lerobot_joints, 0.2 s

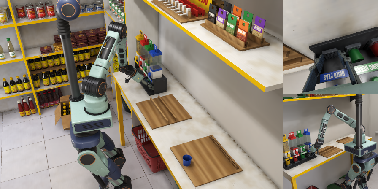R joints -50 48 11 114 71 -42 -30, 447 392 46, 69 8 -72, -11 99 0, 55. Torso joints 375. Base. Camera -9 -1430 1226, 17 81 -56, 97 -23 -3
{"j1.pos": -49.8, "j2.pos": 48.0, "j3.pos": 10.6, "j4.pos": 113.9, "j5.pos": 71.2, "j6.pos": -41.5, "j7.pos": -29.8, "grip.pos": 40, "t1.pos": 374.8, "forward.pos": 0.0, "left.pos": 0.0, "turn_left.pos": 0.0}

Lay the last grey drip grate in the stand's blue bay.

{"j1.pos": -49.2, "j2.pos": 48.6, "j3.pos": 10.2, "j4.pos": 112.8, "j5.pos": 70.7, "j6.pos": -40.9, "j7.pos": -30.2, "grip.pos": 34, "t1.pos": 374.8, "forward.pos": 0.0, "left.pos": 0.0, "turn_left.pos": 0.0}
